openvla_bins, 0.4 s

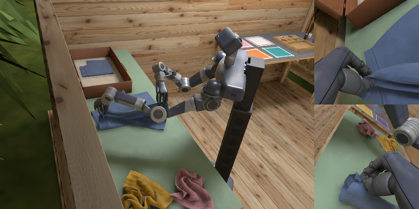R 46 -14 1794, 0 91 41, 19 41 -89, 0, tips 18 51 120, 22 60 127, 5 51 124, -13 48 121, -28 50 110. L -341 47 1738, -8 81 58, 59 51 -63, 0, tips 16 -35 125, 21 -50 126, 6 -50 126, -12 -47 121, -28 -84 110. Base. Camera 1165, 9 -81 -58

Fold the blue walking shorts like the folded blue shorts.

128 128 128 128 128 128 0 128 128 128 128 128 128 128 128 128 128 128 128 128 128 128 132 134 119 128 128 128 0 128 128 128 128 128 128 128 128 128 128 128 128 128 128 128 136 119 128
